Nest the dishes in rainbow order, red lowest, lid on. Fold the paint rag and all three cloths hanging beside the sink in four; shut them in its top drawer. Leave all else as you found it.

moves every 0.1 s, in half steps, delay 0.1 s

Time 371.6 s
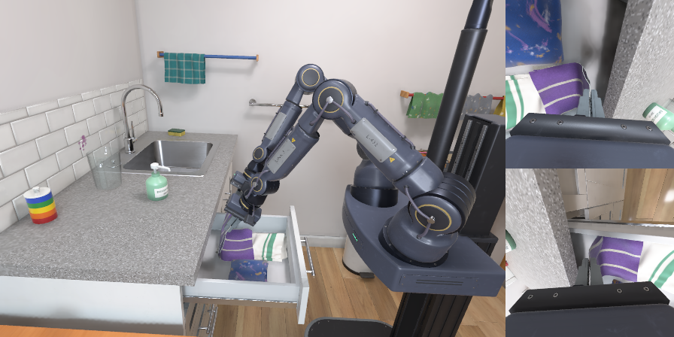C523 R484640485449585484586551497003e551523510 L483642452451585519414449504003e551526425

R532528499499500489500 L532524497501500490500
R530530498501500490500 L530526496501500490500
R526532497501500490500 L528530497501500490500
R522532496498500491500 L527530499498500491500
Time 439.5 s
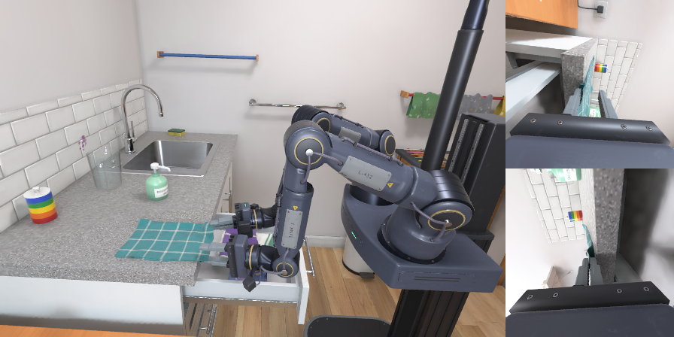C523 R469630441401510487511599500003e544548452 L468630408403510521489401500033e530546397

L508506500500500500512
L508508500
L506508500500500500516
L504510501
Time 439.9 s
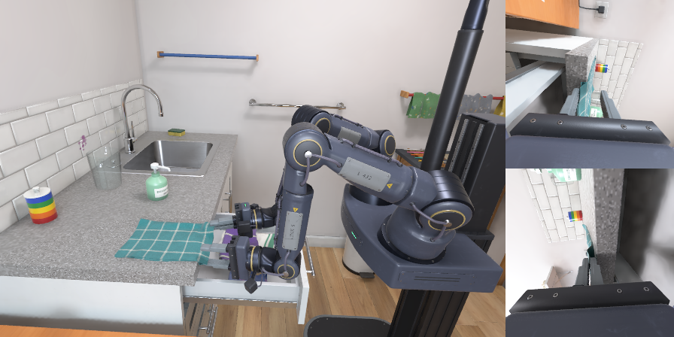C523 R469630441401510487511599500003e544548452 L469632408403511521489401500047e530547397

L502512501499500502503
L498510501
L496508501
L495506503
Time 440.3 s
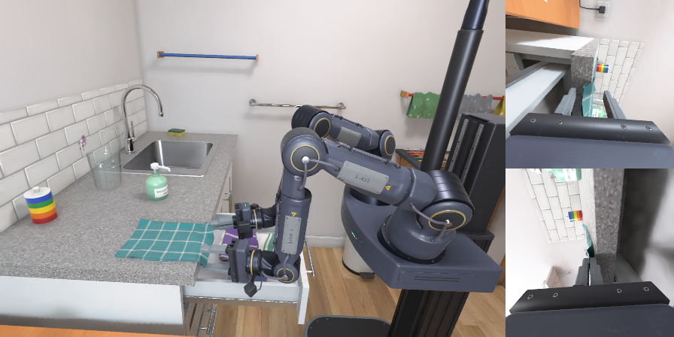C523 R469630441401510487511599500003e544548452 L468634408403510521490401500052e529550397

L495504503
L498502501
L500500500500500500503
hold
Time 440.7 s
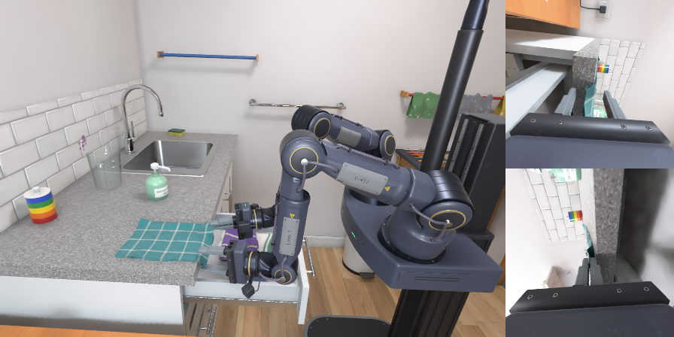C523 R469630441401510487511599500003e544548452 L467636408403510521490401500052e529552398

hold
hold
hold
L501492502500500500496
L501488502
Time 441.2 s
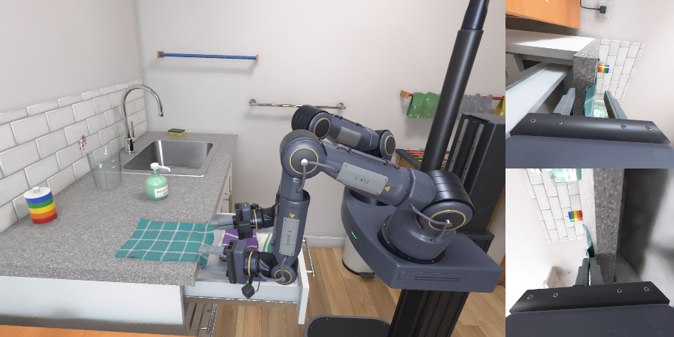C523 R469630441401510487511599500003e544548452 L467636408403510521490401500055e529552398

L502484501500500500495
L502484501
L504486501
L504488501500500500495
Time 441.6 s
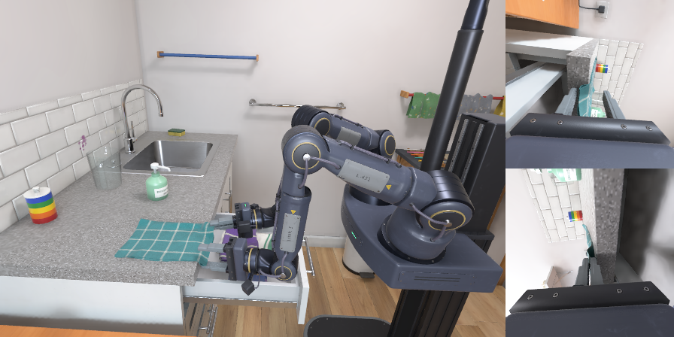C523 R469630441401510487511599500003e544548452 L467633408403510521490401500050e529549397

L502490501
L502490501500500500495
L504492501
L506492502500500500495
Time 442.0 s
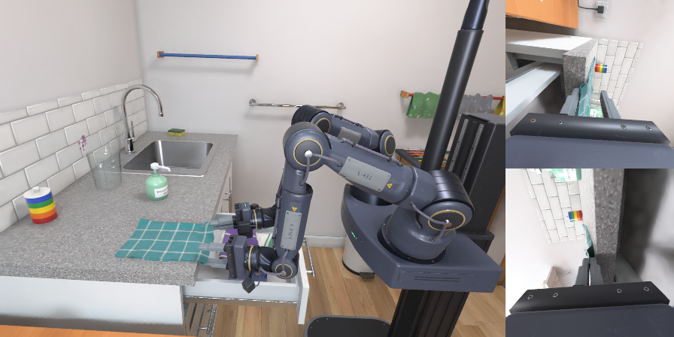C523 R469630441401510487511599500003e544548452 L467631408403510521489401500040e530547397

L506494502
L506494502
hold
hold
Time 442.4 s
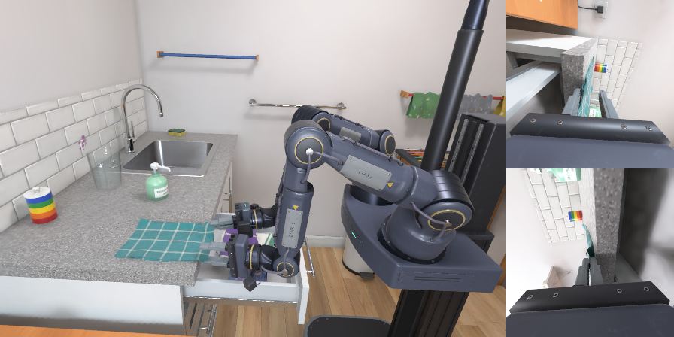C523 R469630441401510487511599500003e544548452 L468630408403511521489401500035e531546397

L502496501
hold
L502498501500500500495
hold
hold
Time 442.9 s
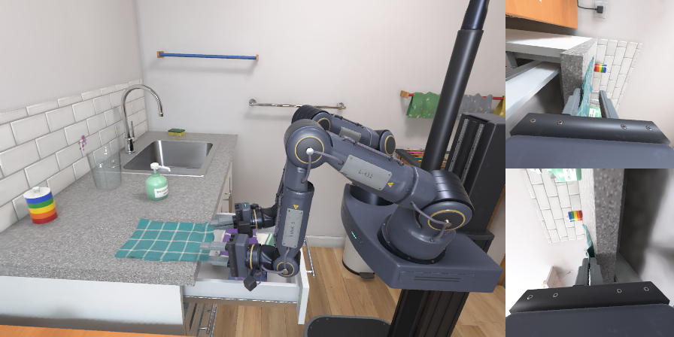C523 R469630441401510487511599500003e544548452 L468630408403511521489401500035e531546397

hold
L501498502499500502495
hold
L502500501500500500495
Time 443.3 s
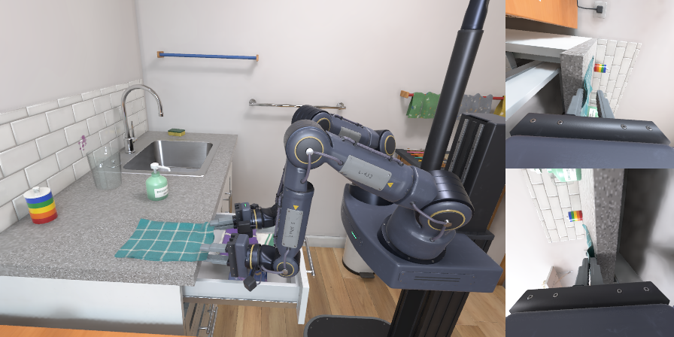C523 R469630441401510487511599500003e544548452 L468630408403510521490401500025e531546397

L504502501
L504506501500500500495
L504510501
L502510501500500500495
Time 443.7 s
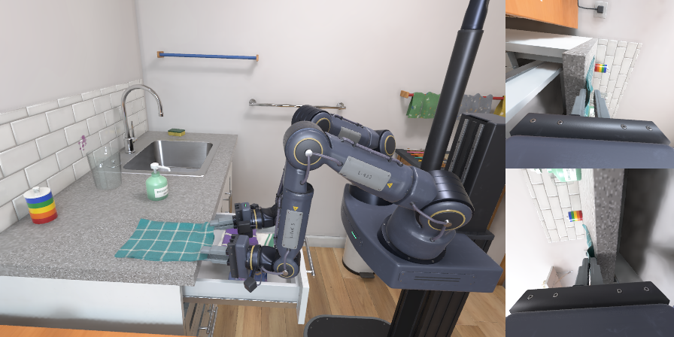C523 R469630441401510487511599500003e544548452 L468631408403510521490401500015e530547397

L504508501
L504506501500500500497
hold
L502500501500500500497
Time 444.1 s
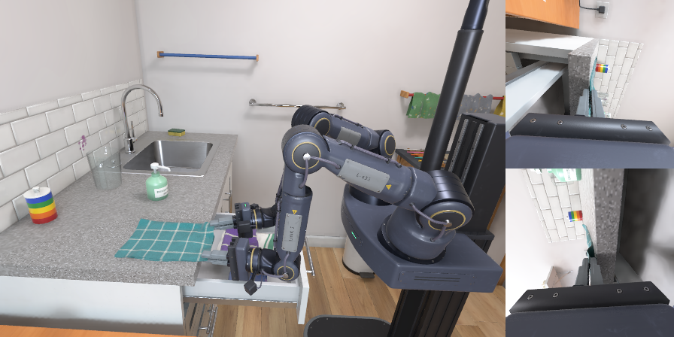C523 R469630441401510487511599500003e544548452 L469633408403510521489401500003e530549398

hold
hold
L501498502500500500505
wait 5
R500494500499500498500 L502492501498500499500
R500486500499500496500 L500484500499500496500
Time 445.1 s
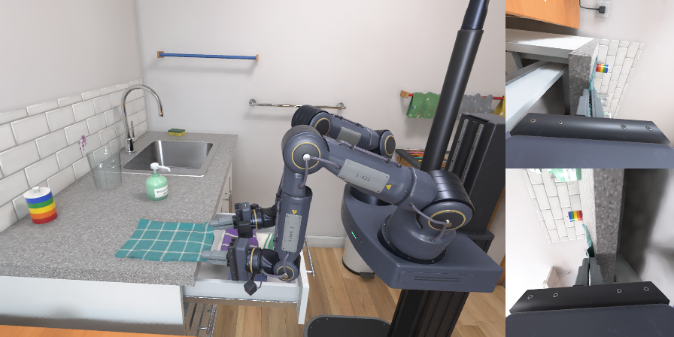C523 R469630441401510487511599500003e544548452 L468633408403510521489401500003e529549398

R499476502500500492500 L498476501500500494500
R498470501499500489500 L498468501498500491500
R496466501499500487500 L498464501499500489500
R498464501500500485500 L496462501499500487500
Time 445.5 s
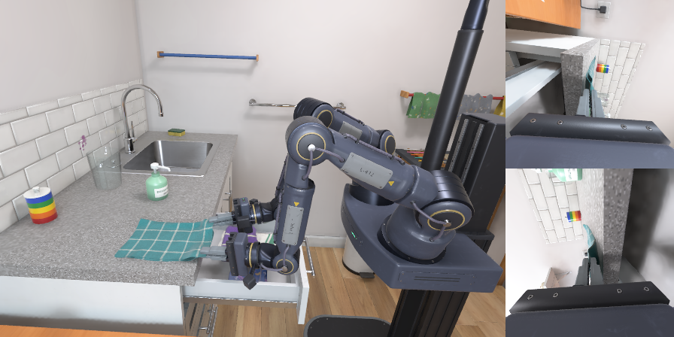C523 R469626441402516487516599499003e546541454 L468629408403515521485401501003e532542397

R498462501498500485500 L496460501499500487500
R496462501498500485500 L496460501499500487500
R496460501500500485500 L495462503499500487500
R495454503501500484500e522450533 L496460501500500485500
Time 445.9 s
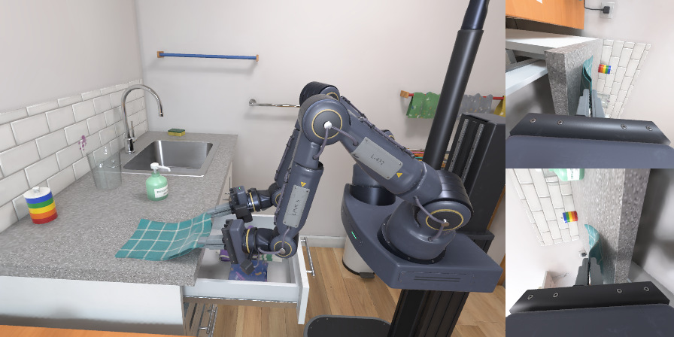C523 R467619441404526487527596498003e550530459 L467621408405524521476403501003e538530396

R493450502499500483500e526448534 L495454503499500483500
R493448502499500481500 L493448502499500483500
R494446500499500481500 L493446502499500481500
R495446503499500481500 L494446500499500481500
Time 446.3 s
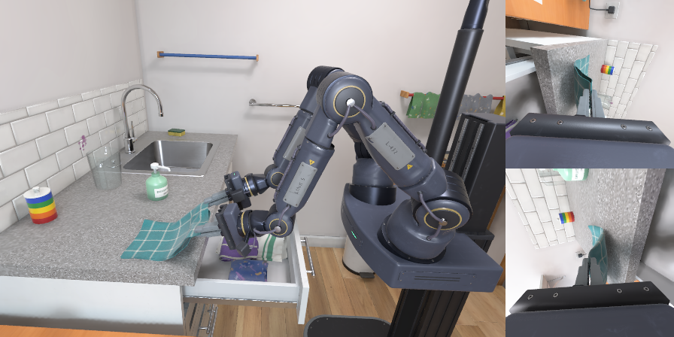C523 R466609441408538487538592498003e556519465 L465612408408534521465406501003e547518394

R495448503499500481500 L494446500499500481500
R495446503499500481500 L494444500499500481500
R499446502499500481500 L498444501499500481500
R505446504499500483500 L501444504497500480500
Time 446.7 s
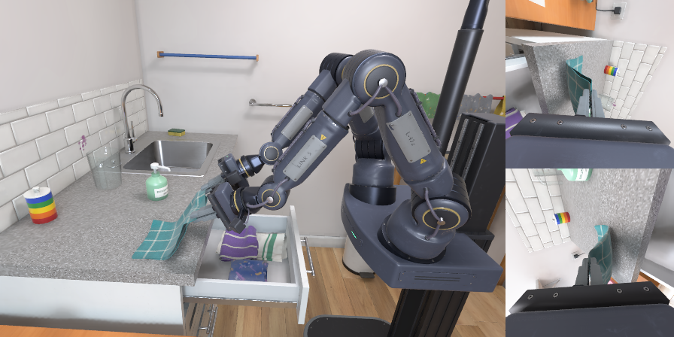C523 R464599441414549486549587498003e565511467 L463602408413545521454411502003e558509389

R512442503499500483500 L505442504497500480500
R515440504499500481500 L511440505499500481500
R519440505499500481500 L518440503499500481500
R521440506499500481500 L521440506499500481500
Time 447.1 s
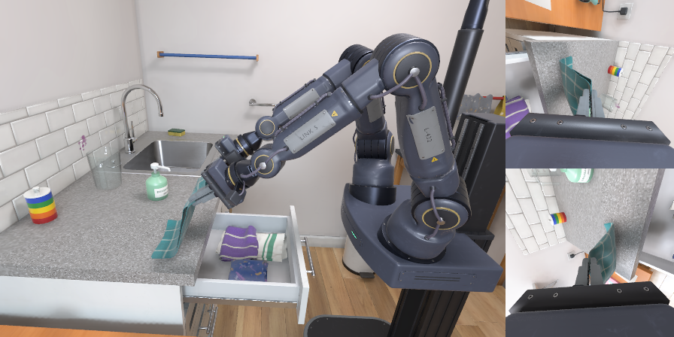C523 R465587442421560486561580497003e577507460 L463590409421558520442419503003e568503383

R524446511499500483500 L523440508499500481500
R527452514500500485500e527494491 L524444511499500483500
R531466521499500487500 L529454516498502485500
R537478529501500490500 L535466524499500487500
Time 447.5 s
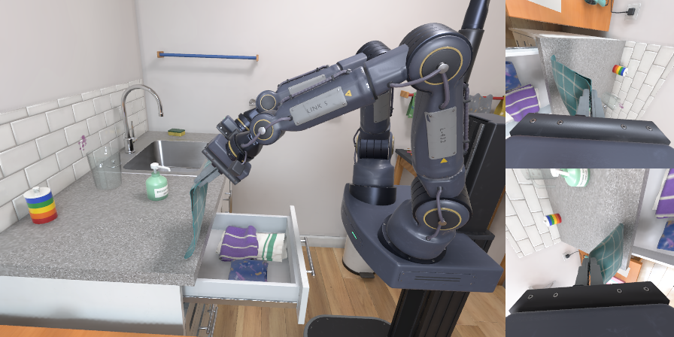C523 R471574444430570485571570497003e585505456 L468576410430569520430429503003e576500377

R543494539500500494500 L540482534500500492500
R546504544 L546498542499500496500
R548508545501500498500 L548506545499500498500
R550508545501500498500 L551508548501500498500
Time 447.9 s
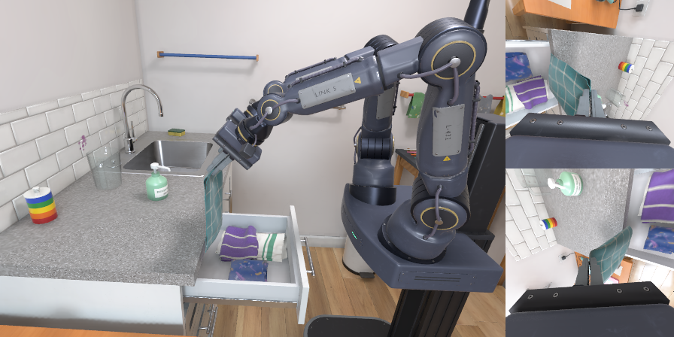C523 R478572450434573485575567497003e591501462 L475572415435573520426433503003e581497379

R550510545 L551508548501500498500
R549510547501500498500e528482533 L551510548501500498500
R550510545e530484533 L551510548499500498500
R548510543501500498500 L551510546499500498500
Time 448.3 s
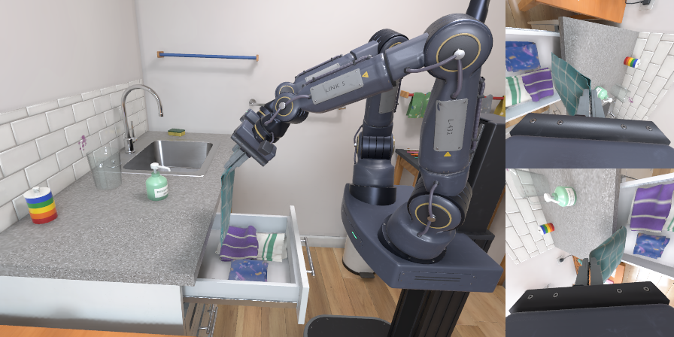C523 R489574461435574485575566497003e598496470 L486574426436574520425434503003e586495383

R547514540 L551512541
R546516536501502498500 L549516539501500498500
R544516529499502496500 L545516533
R540516526 L542518529501500498500e516496523
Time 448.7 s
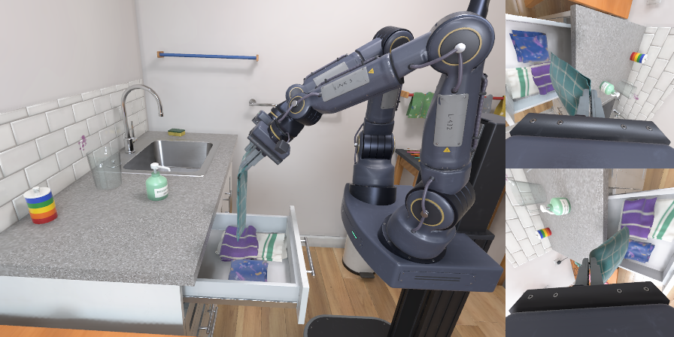C523 R498577469435575485576565497003e604493479 L496577436437575520424435503003e590494387

R539518524 L541518524e516496523
R540520522 L540520522499500498500e515496521
R538522519501500498500 L538522519e513498520
R539524517 L540524520501500498500e514498523
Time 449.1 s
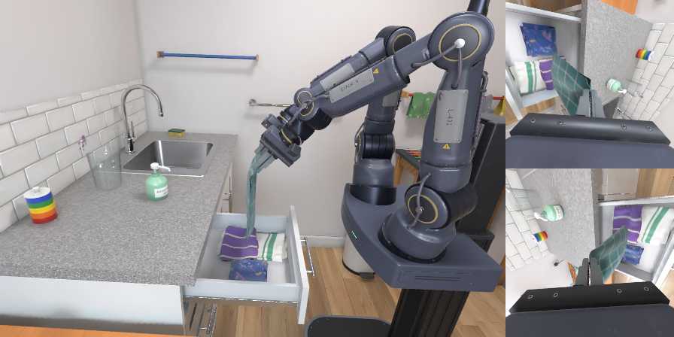C523 R507581475436576485577564496003e608492486 L505581441438576520423436503003e594493392

R539524517501500498500 L541524518501502498500e516498523
R539524517 L541524518
R539524517501500498500 L541524518501500498500
R539524517 L541524518
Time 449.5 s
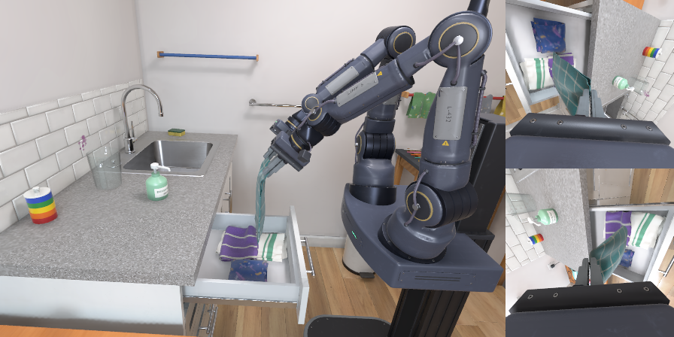C523 R514587478437577485578563497003e611491492 L513586445439577520422437504003e598492397

R535522516501500498500 L537524515499500498500
R530518513501500498500 L532520513
R523512508 L524514511501500498500
R517508505 L517508507
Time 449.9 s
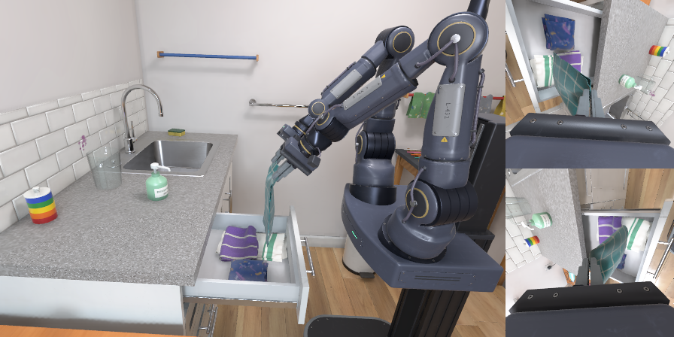C523 R521592482438577485578562497003e613491497 L520591449440577520421438504003e601492404

R510504503 L510504503
hold
hold
hold
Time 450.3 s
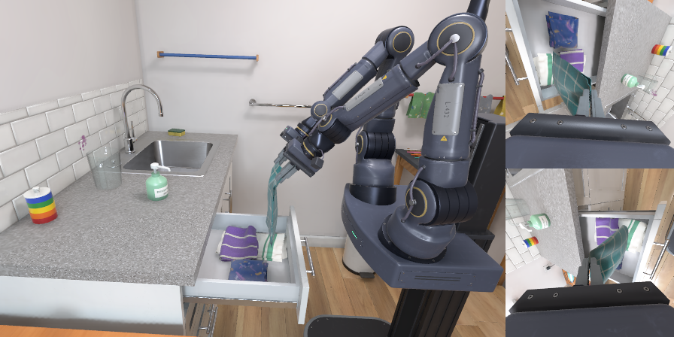C523 R523593483438577485579562497003e614492499 L522593450440578520421439504003e603493405

hold
hold
R503498497 L503500497
hold
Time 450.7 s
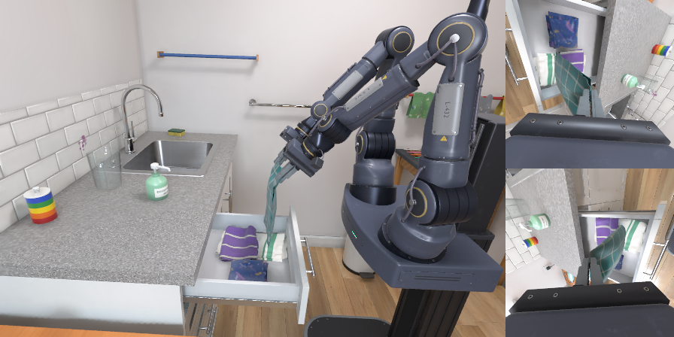C523 R523593483438577485579562497003e614491499 L522593450440578520421439504003e602493405

hold
hold
hold
hold
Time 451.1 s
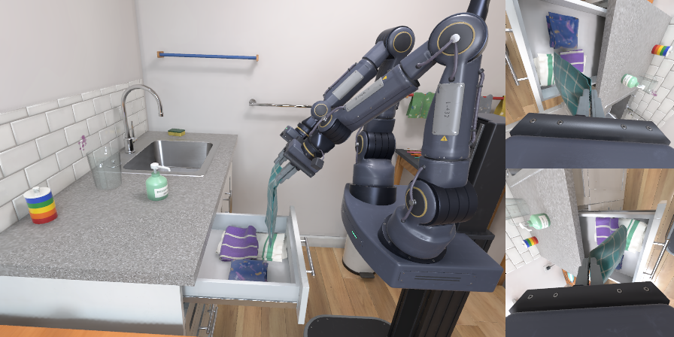C523 R524593483438577485579562497003e614491499 L522593450440578520421439504003e603493405

R502508501 L502508501
R504518501 L504516501
R505524504 L506524502
R508528502 L510528503
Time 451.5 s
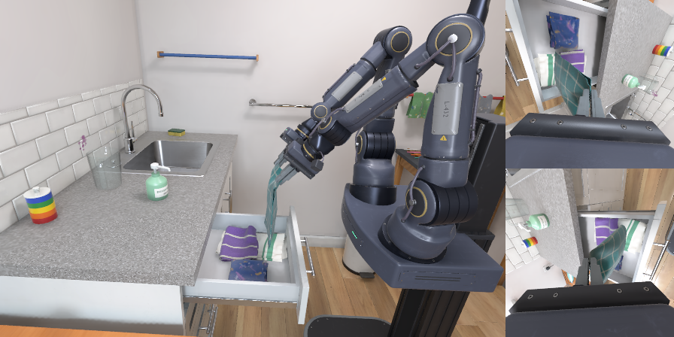C523 R524594483438577485579562497003e612492500 L522594450440578520421439504003e603493408

R510530503 L510530503
R509530505 L508530502
R507528504 L508530502
R506528502 L508530502
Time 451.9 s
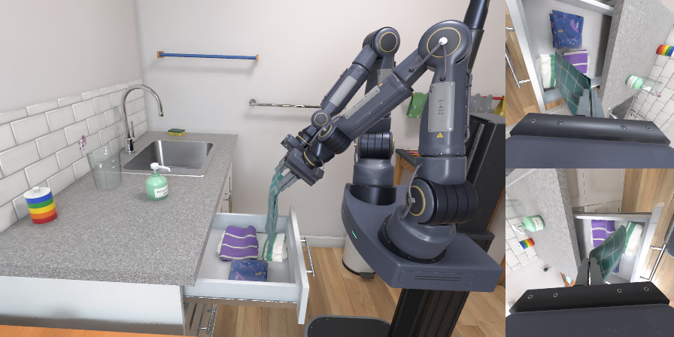C523 R525601484438577486578562497003e605493506 L524601451440578520421439504003e605496419

R502528501 L502528501
R496524501 L496524501
R490520499499500498500 L489520501
R485516500 L485516500501500498500
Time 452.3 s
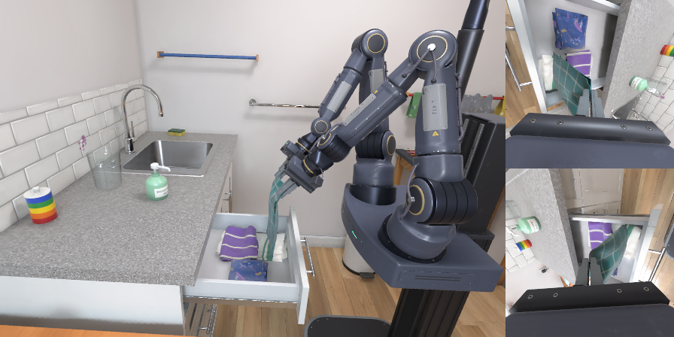C523 R525607484438577485579562497003e597494509 L524607451440578520421439504003e606500430

R484514499 L484516499
R484514499 L484516499
R484514499501500498500 L484514499
R484516499 L484514499
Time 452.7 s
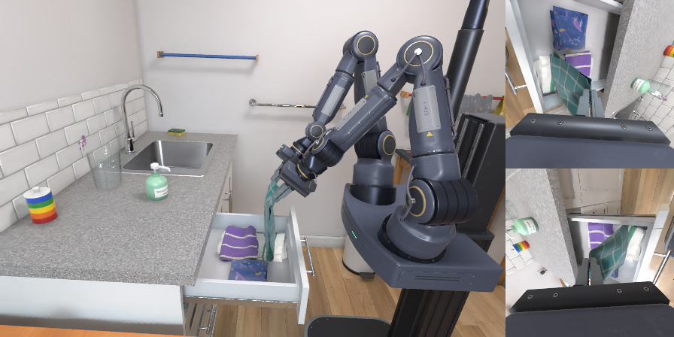C523 R522611484439578485579561496003e590496509 L520611452441578520421439503003e602503435

R482518499 L480516498501500498500
R479518500 L479518500
R477520500501500498500 L477520500501500498500
R475520499 L475522499
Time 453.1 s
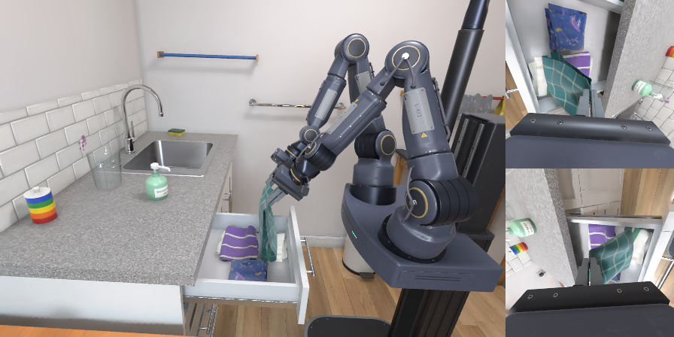C523 R517615485440579485580560496003e582498508 L515615452442579520420440503003e596506438

R475522499e460520509 L475522499499500498500
R475522501501500498500e461522512 L475522501
R475522501499500498500e463520506 L475522501
R475524499e465520500 L475524499501500498500
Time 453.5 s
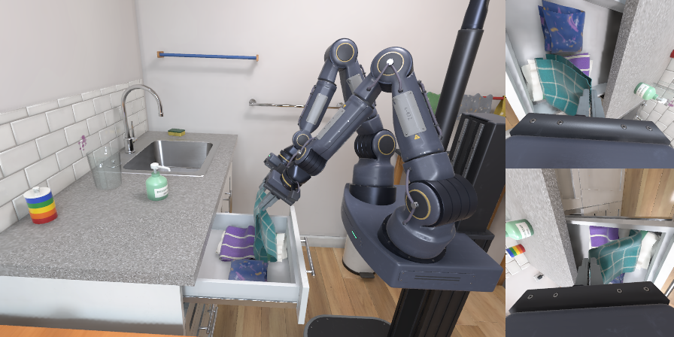C523 R511620485441580485581559496003e574502509 L509620452443580519419441504003e589510441

R475524499 L475524499
R473522499501500498500 L473522499
R473522501 L473522499
R475522501501500498500 L475522499501500498500
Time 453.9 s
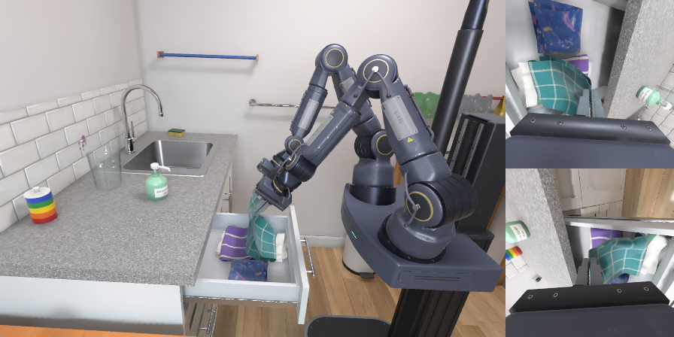C523 R505625485442580485581558496003e567507509 L503625452444580520419442504003e582514443

R475522499 L475522501
R475522499501500498500 L475522499501500498500
R475522501 L475524499e468522503
R475522499 L475522499501500498500e468522501
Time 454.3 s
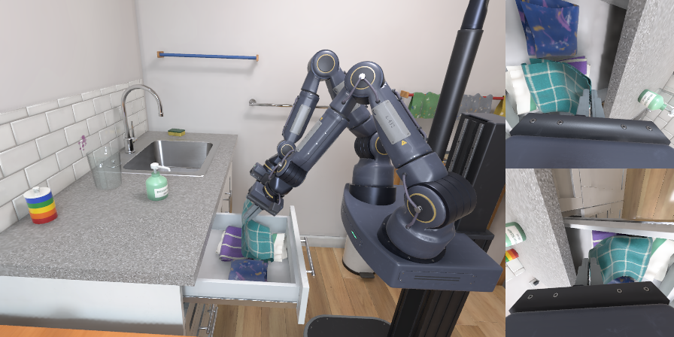C523 R499631485443581485582557496003e560511508 L497631452445581520418443504003e574518444

R479518500 L479518500
R484512499500500500500 L484514499
R494506498 L492506498500500500500
hold
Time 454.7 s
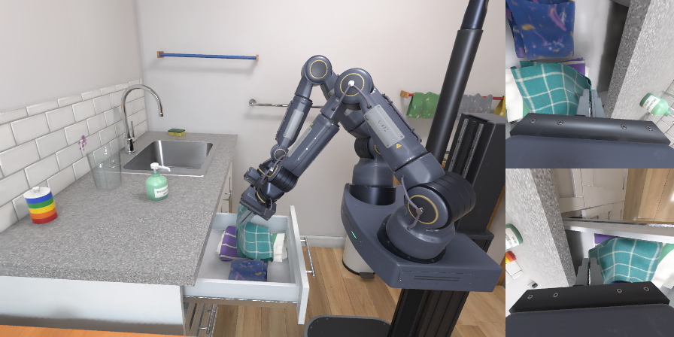C523 R494635486444581485582556496003e556516509 L492635453446582520417444503003e569523444

R502498499
hold
R500498500 L500498500
R494494498 L496494501
R488488499 L490488499499500502500
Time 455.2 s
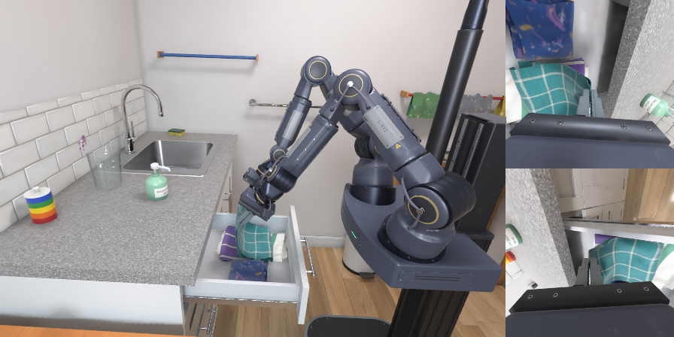C523 R493635486444581485582556496003e555516508 L492635453446582520417444504003e568523444

R484482499499500502500 L484482498
R481480501501500504500 L482482499501500504500
R481480501501500504500 L480480498501500504500
R482480499501500504500 L482480499501500504500
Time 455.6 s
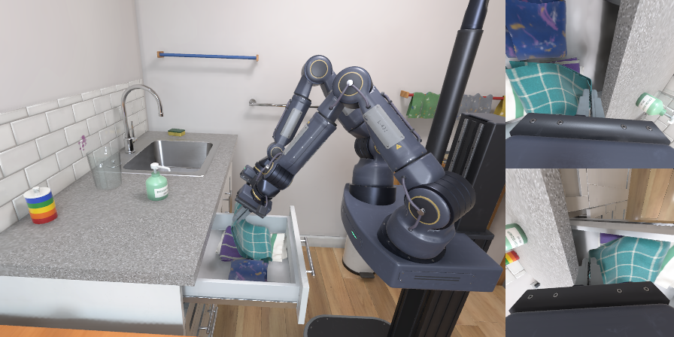C523 R490632486443581485582558496003e556515508 L488632453444581520418443504003e567521441

R482480497 L482480499
R484480499499500504500 L485482500501500504500
R485480500 L485480500
R487482501501500504500 L487482501499500504500
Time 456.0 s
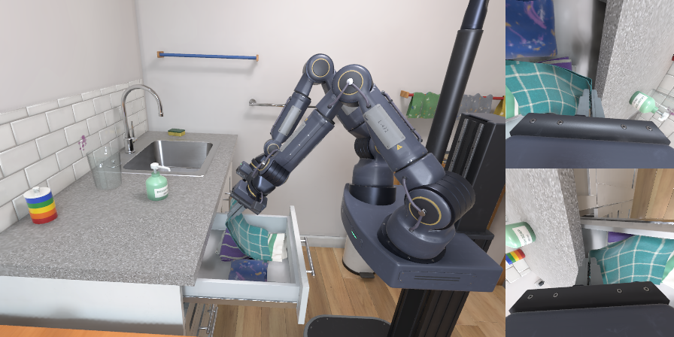C523 R486629486441579485580559497003e557514508 L485629453442579520419441503003e565519437

R486482498 L486482498
R490484499 L490486499501500502500
R494490498499500502500 L494490500
hold
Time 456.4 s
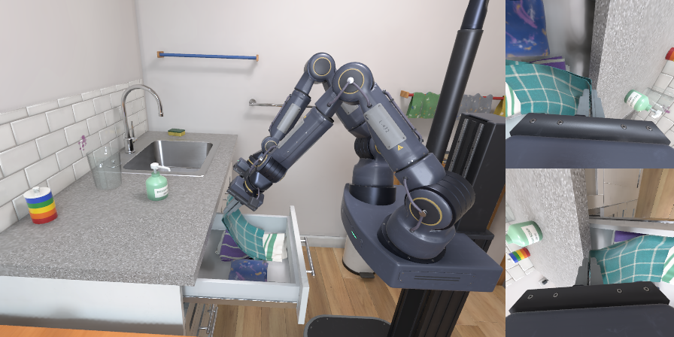C523 R483625486439578485579561497003e558513508 L481625453440578520421439503003e564518434

L502498499
R502498499
hold
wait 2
R502506499501500498500 L502508499
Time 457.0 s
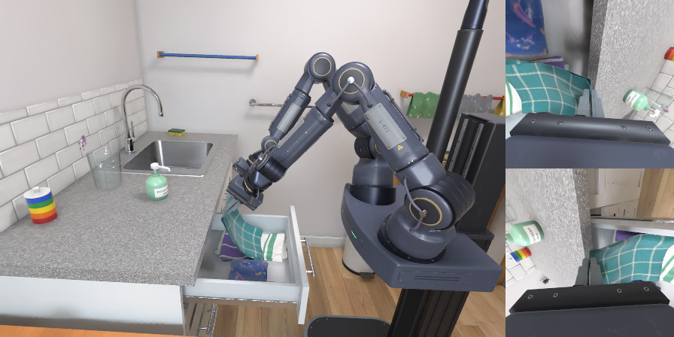C523 R482625486439577485579562496003e558513508 L481625453440578520421438503003e564518434

R502516499 L502518499499500498500
R502528501501500498500 L502528499
R501534498499500496500 L503536497501500496500
R502536499499500496500 L504540499501500496500
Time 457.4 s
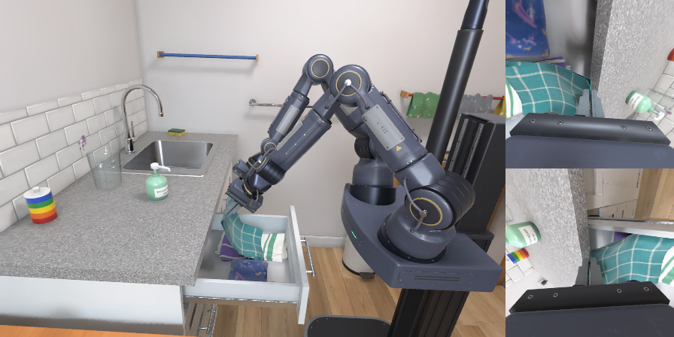C523 R482628486440578485579561497003e556515508 L481628453441579519420440503003e563520436

R507536498499500496500 L504538499500500494500
R511534499500500494500 L509536498500500494500
R511534497500500492500 L513534498500500494500
R515532498500500492500 L518534497500500492500
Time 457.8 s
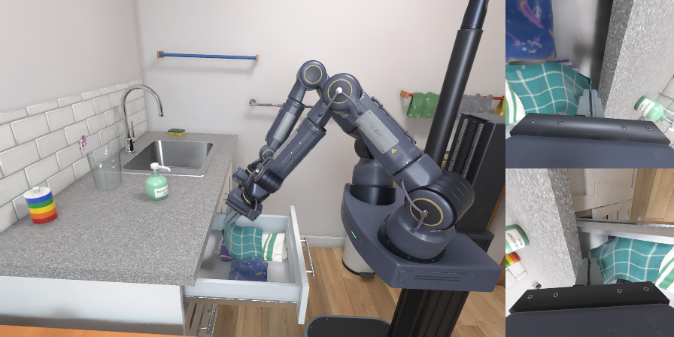C523 R483636486443580485582557496003e552520509 L482637453444581520418443503003e560525438

R517530499500500492500 L518532497500500492500
R521528498500500492500 L520530497500500492500
R521524498500500492500 L523528498498500491500
R524520496500500492500 L526524497498500491500
